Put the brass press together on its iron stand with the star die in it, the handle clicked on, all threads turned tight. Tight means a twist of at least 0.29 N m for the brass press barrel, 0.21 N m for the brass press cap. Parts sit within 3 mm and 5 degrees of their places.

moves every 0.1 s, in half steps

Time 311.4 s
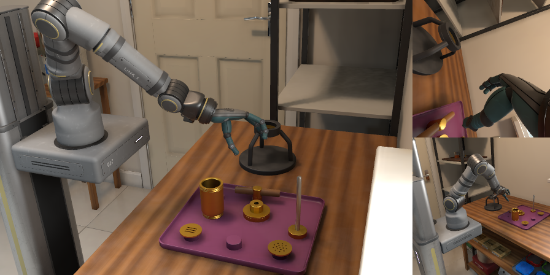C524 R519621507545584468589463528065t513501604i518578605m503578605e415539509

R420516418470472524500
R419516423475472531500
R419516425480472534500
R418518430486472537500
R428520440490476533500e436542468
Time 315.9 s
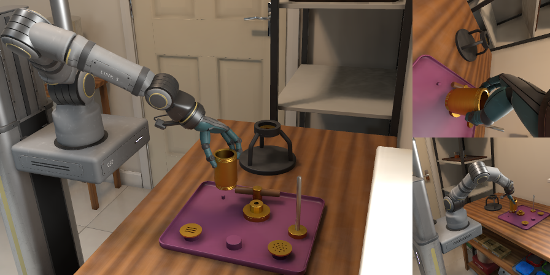C524 R503623491528589463579501561048t514509604i519570605m504570605e401547499

R592428586500490500500
R592434592501492499500
R585442599500492497500
R581446606500492497500
R571450613499490499500
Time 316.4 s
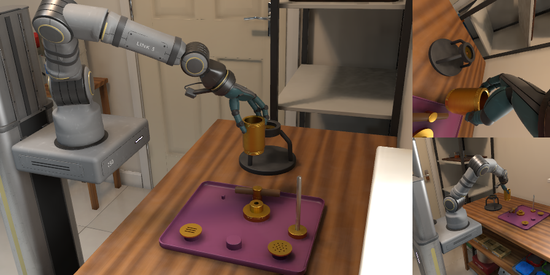C524 R521610510530589465575500566048t514510604i519570605m504570605e416541507

R566452619500490500500
R553458626500492500500
R543464630501492499500
R530474631500492497500
R520486624500492497500
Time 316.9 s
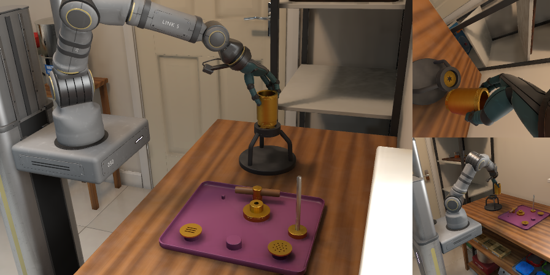C524 R533603538532589467571500571048t514510604i519570605m504570605e426537519

R513502598
R507514566500496500500
R502514535
hold
R499500504
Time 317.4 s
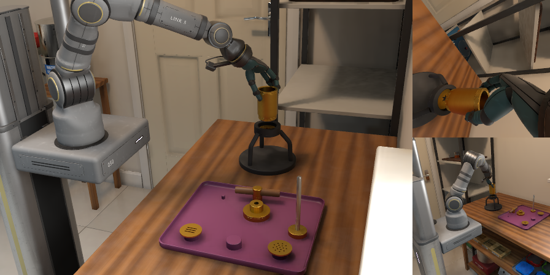C524 R534605550533589468569501572048t514510604i519570605m504570605e431536526

hold
hold
hold
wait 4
R499508499
R497520497501500501500
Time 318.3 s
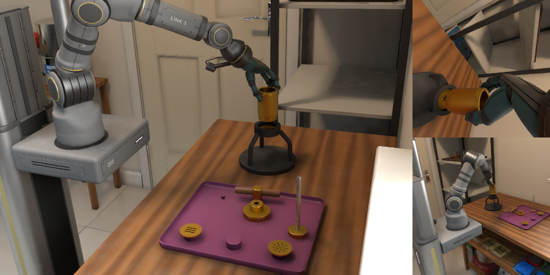C524 R534606549533589468569500572048t514510604i519570605m504570605e431536526

R497528497
R499524499
R499520499
R499516499500502500500
R499512501500514500500
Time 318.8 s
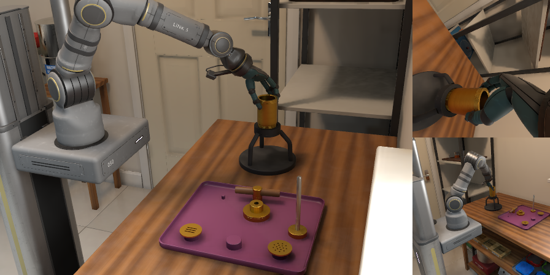C524 R534611549532589468570501572048t514510604i519570605m504570605e433537526

R500506503500530500500
R499500501500540500500
R501498501500546500500
R503498500500546500500
R503496500500548500500
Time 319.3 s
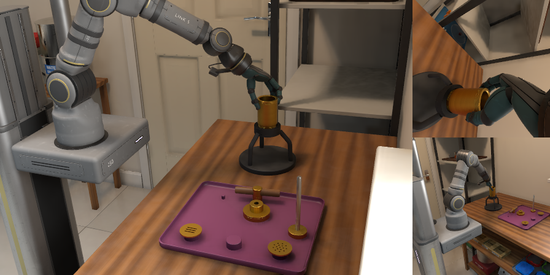C524 R534612550522589461587501550048t512510604i519570605m504570605e433533539

R503496500500548500500
R503496500500548500500
R501496499500548500500
R501496499499546499500
R501496499499546499500
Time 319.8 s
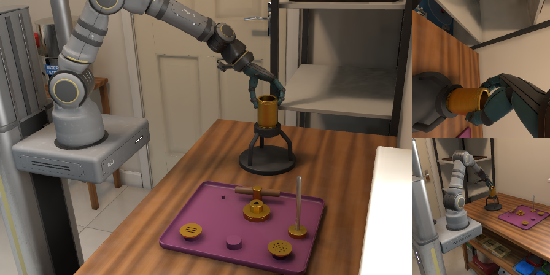C524 R534612550508589456598501519048t513510604i519570605m504570605e435534548

R501496499499546499500
R501498499500542500500t503527494i498481497
R501498499500534500500
R501498499500522500500
hold
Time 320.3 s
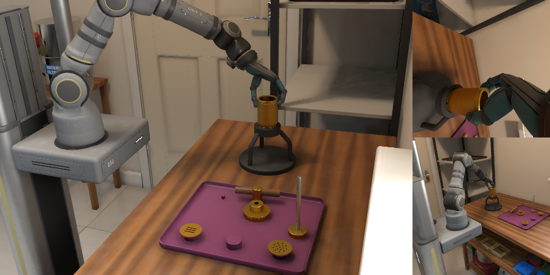C524 R534612550497589455600501495048t514510604i518570605m504570605e439537552

hold
R499496499
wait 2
R499500499t501514498i499490499m500495499
Rt499500500i500499500m500499500
R499498499t500499500i500501500m500501500
Rt500499500i500502500m500502500
Rt500499500i500502500m500502500
Rt500498500i500502500m500503500
Rt500494500i500504500m500505500
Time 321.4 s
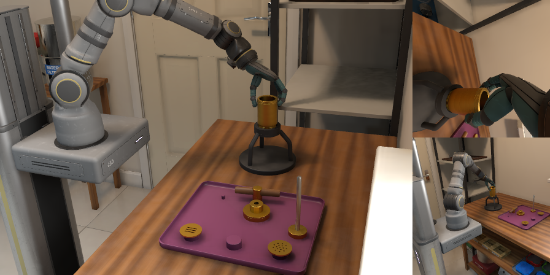C524 R534612550497589455600500494055t513506604i518574605m504573605e440537553

R500500497t500496500m500503500
Rt499498500i500501500m500501500
Rm500499500
R500498497507496501500
R499496496520490503500t500501500
R499492493533486504500
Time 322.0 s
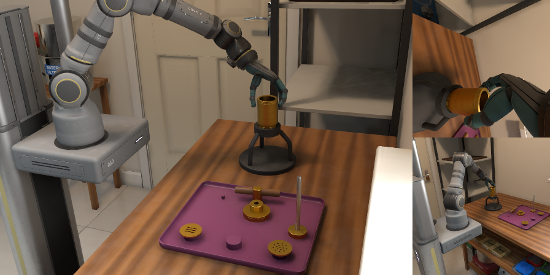C524 R534612550497591458600501496059t513503604i518575605m504575605e439536551

R499492493538482504500
R500490492542480503500
R501490493544478501500
R501490493542478500500
R500490492541478498500
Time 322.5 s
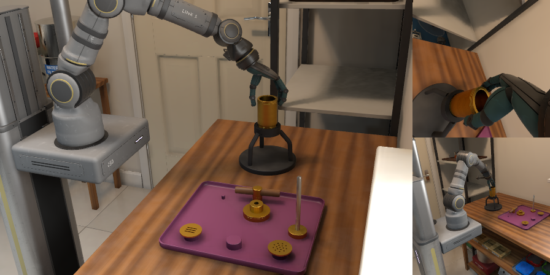C524 R534611549498599485599503510059t513504604i518575605m504575605e437535541

R500492494534462500500
R500496494523434503500
R500494497513406501500e525560381
R500494497506388500500
R500492494504380499500
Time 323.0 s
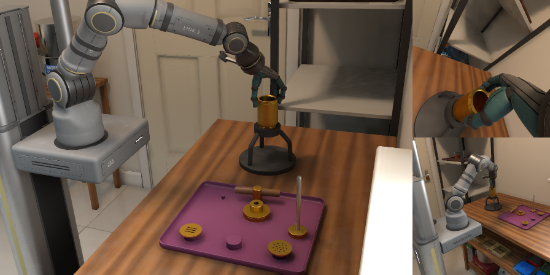C524 R534610550499600499584502554059t513504604i518575605m504575605e439543522

R500496494503378497500
R500500494501378499500
R500500494501380499500
R497502497500400500500
R497502497501436501500
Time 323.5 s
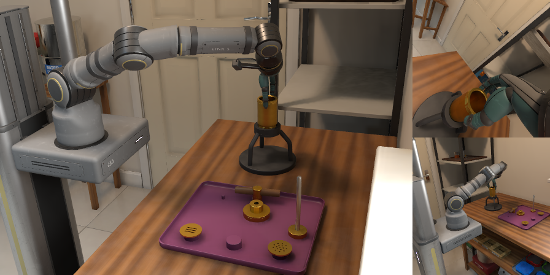C524 R535609549501600500523500597059t513504604i518575605m504575605e455563518

R496502499
hold
hold
hold
Rt500504500i499497500m500497500
Rt500506500i499494500m500495500
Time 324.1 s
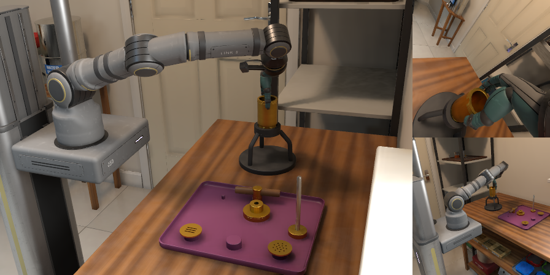C524 R534610549500600500503500600058t513504604i518575605m504575605e459567521

R500500500500502500500m500495500
Rt500505500i500495500m500495500
Rt499500500i501500500m500498500
R499498499500506500500t500509500i500495500m500498500
R500498497500516500500t501518498i500490499m500496499
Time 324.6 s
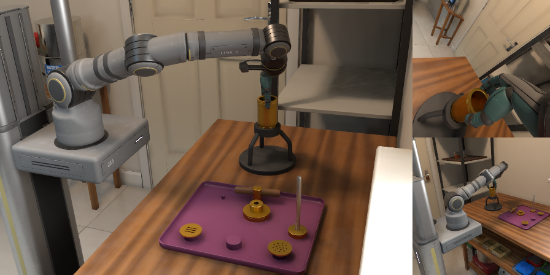C524 R534610549500600500504500600051t513507604i518571605m504570605e458567521

R499500499500532500500t502525496i499485498m500493498
R500500500500564500500
R500498500500596500500t502524496i499484498m500491499
R500498500500618500500m500492499
R499500499501626499500
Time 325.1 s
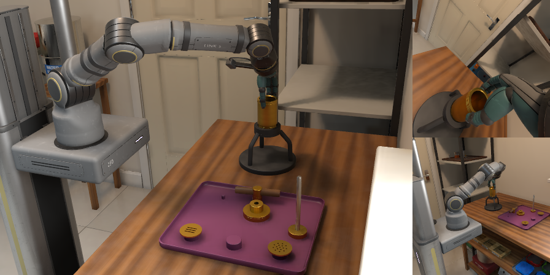C524 R534610549499600500549501587048t513509605i518569605m504569605e447554516

R499502499501630499500
R499502499499630499500
R499502499500630500500
R500502497501630499500
R500500497501630499500t505524496
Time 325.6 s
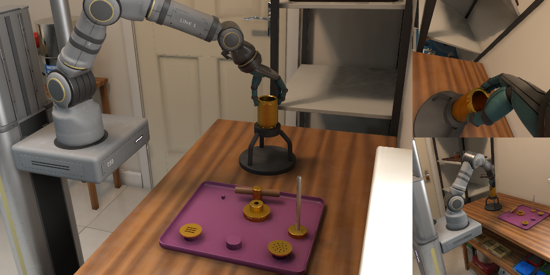C524 R534610550499600500599501515048t511509604i518570605m503570605e436536535

R500498497500630497500
R500498497499632499500
R501498499496632499500
R501498499496632499500
R501500499496632499500
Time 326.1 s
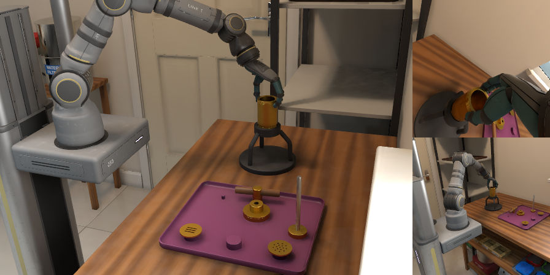C524 R535610549499600502572502430048t514509605i518570605m503570605e440537553

R501498499497632500500
R500500497497628500500t500524496
R499500499499614501500
R499500499499594501500
R497500500499562501500
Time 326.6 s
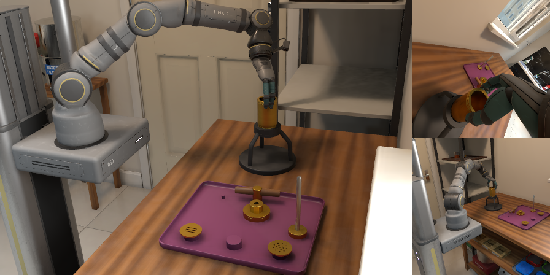C524 R535610549500600501495501400048t513509605i518569605m503569605e456555561

hold
hold
hold
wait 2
Rt501513499i499492500m500496500
R499500499500496500500t500501500i500499500m500499500
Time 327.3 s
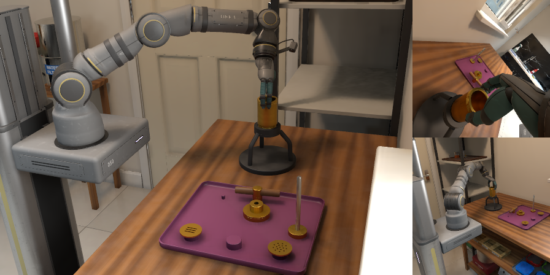C524 R535610549500600500481500402048t513509605i518569605m503569605e459560562

R499500499500488500500t500499500i500501500m500501500
R499500499500476500500t500498500i500501500m500502500
R500498500500440500500t500498500i500502500m500502500e455428486
R500498500500402500500t500498500i500502500m500503500
R499498499500374500500t500496500i500504500m500504500
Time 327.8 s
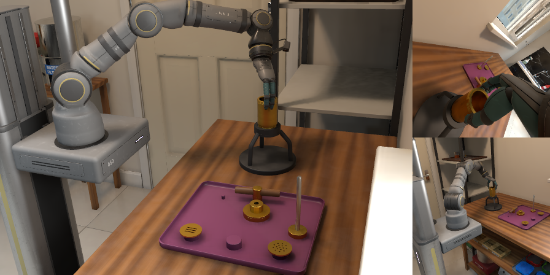C524 R535610549500600500501500400053t513506605i518572605m503572605e454551560

R496498501500362500500t500498500i500502500m500502500
R496500501500358500500m500501500
R496500501500358500500
R496500501501362499500
R497500500501366499500
